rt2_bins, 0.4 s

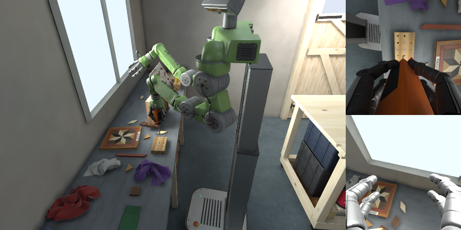R 699 -301 1257, 76 37 -54, 45 -89 2, 100, tips 18 -58 147, 18 58 147, -18 58 146, -18 -58 147. L 426 -34 1042, 0 1 -100, 99 15 0, 16, tips 20 15 144, 18 -17 145, -18 -19 145, -18 18 145. Base. Camera 20 1003 1729, 24 -82 -51, -97 -26 -5

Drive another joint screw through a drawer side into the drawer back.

0 95 115 97 82 162 175 50 128 128 128 128 128 128 128 128 128 128 128 128 130 134 105 131 127 128 253 128 128 128 128 128 128 128 128 128 128 128 128 128 128 128
